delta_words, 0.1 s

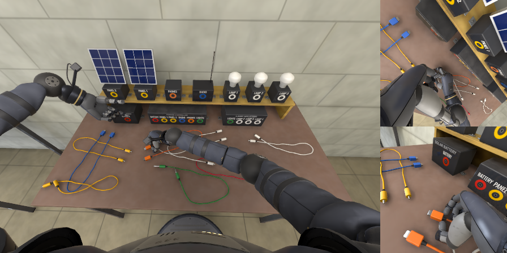R -197 659 369, -37 91 -20, -47 0 88, 6, tips 17 31 106, 18 61 108, 6 43 74, -10 40 66, -21 39 60. L -265 425 409, 97 26 -3, 24 -94 -25, 71, tips 15 12 123, 15 -104 124, 6 -44 74, -10 -40 66, -21 -39 60. Base. Head 0 53. Camera 655, 0 80 61, 100 0 0

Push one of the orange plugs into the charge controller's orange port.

R down 1 close 5t500503500i501495500m500500500r500500500l500499500 L right 0 open 1t500500500i500498500m500500500r500500500l500500500 B500500500
